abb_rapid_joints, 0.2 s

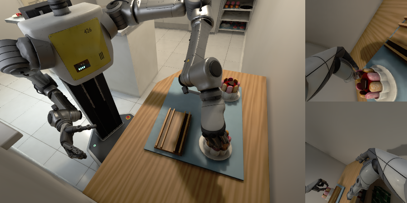R joints -49 0 -16 135 -42 2 130, 357 -225 906, 81 59 4, 59 -81 -6, 104, tips 9 -10 133, 25 112 135, 7 113 135, -11 113 131. L joints 90 48 -100 99 49 -30 25, 755 56 949, 43 15 -89, -39 92 -4, 1, tips 16 -38 135, 17 -63 136, 7 -47 75, -11 -44 66. Torso joints 680. Base. Camera 796 -245 1420, -52 46 -72, 73 67 -9
T_ROB_R: MoveAbsJ [-49.3,-0.4,-16.1,135.0,-42.4,1.7,129.9], vmax, fine, tool0;
T_ROB_R: g_MoveTo 103.7;
T_ROB_R: Set_thumb [8.8,-10.0,133.1];
T_ROB_R: Set_index [24.9,112.2,134.9];
T_ROB_R: Set_middle [6.5,112.7,135.3];
T_ROB_R: Set_ring [-11.4,113.1,131.3];
T_ROB_L: MoveAbsJ [90.2,47.5,-100.2,98.9,48.6,-29.8,25.4], vmax, fine, tool0;
T_ROB_L: g_MoveTo 1.0;
T_ROB_L: Set_thumb [16.4,-37.8,134.6];
T_ROB_L: Set_index [17.2,-62.9,135.8];
T_ROB_L: Set_middle [6.7,-47.2,74.6];
T_ROB_L: Set_ring [-10.7,-44.3,66.2];
Set_torso [679.8];
Set_base [0.0,0.0,0.0];

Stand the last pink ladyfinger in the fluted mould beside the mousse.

T_ROB_L: MoveAbsJ [90.2,47.6,-100.2,98.9,48.6,-29.8,25.3], vmax, fine, tool0;
T_ROB_L: g_MoveTo 2.6;
T_ROB_L: Set_thumb [16.4,-37.1,134.6];
T_ROB_L: Set_index [17.2,-64.9,135.8];
T_ROB_L: Set_middle [6.6,-47.1,74.3];
T_ROB_L: Set_ring [-10.7,-44.3,66.1];
